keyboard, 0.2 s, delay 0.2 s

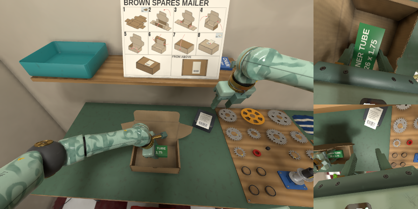R 255 372 364, -3 98 21, 99 1 11, 50. L -4 657 308, 32 94 12, 0 12 -99, 57. Base. Head -6 45. Camera 736, 0 71 70, 100 0 0

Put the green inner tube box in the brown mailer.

L> f17 x13
